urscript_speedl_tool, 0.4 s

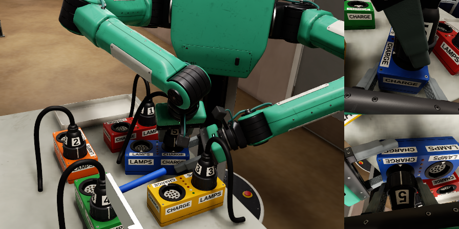R 26 476 778, -10 86 49, -98 0 -20, 54. L 42 539 772, -89 44 -5, -5 0 100, 75. Camera 567, 2 47 88, 100 -5 0

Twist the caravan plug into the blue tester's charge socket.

speedl(in_tool([0.003, 0.000, 0.007, 0.00, 0.00, 0.00]), a=5) # right
rq_move(153) # right
speedl(in_tool([0.000, 0.000, 0.000, 0.00, 0.00, 0.00]), a=5) # left
rq_move(104) # left
